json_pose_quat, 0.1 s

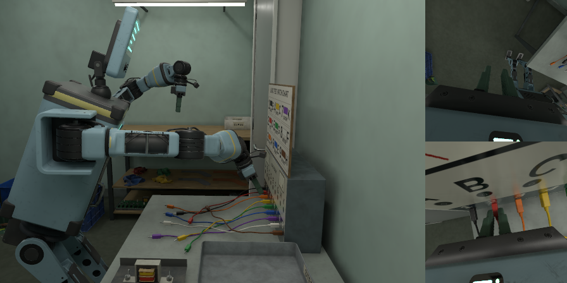R 697 -31 59, 49 -10 -87, -21 -98 0, 11. L 404 412 352, -12 0 -99, 0 -100 0, 24. Base. Camera 270 -1216 508, 19 96 -19, 98 -19 0
{"right": {"position": [0.697, -0.031, 0.059], "rotation": [0.027, 0.960, -0.102, 0.258], "gripper": 0.011}, "left": {"position": [0.404, 0.412, 0.352], "rotation": [0.002, -0.998, 0.001, 0.058], "gripper": 0.024}, "base": [0.000, 0.000, 0.000]}

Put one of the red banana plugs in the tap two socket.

{"right": {"position": [0.697, -0.032, 0.059], "rotation": [0.030, 0.959, -0.101, 0.263], "gripper": 0.022}}
